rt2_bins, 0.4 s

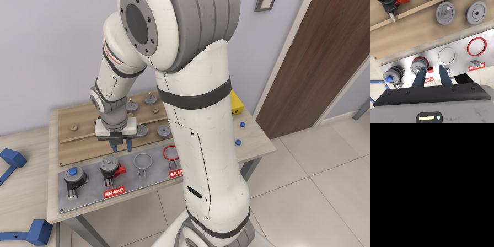R 439 -35 990, 0 1 -100, -66 -75 0, 34. Base. Camera 50 155 1594, 39 -52 -76, -74 -66 6

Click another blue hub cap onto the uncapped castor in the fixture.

0 102 62 125 128 128 128 179 128 128 128
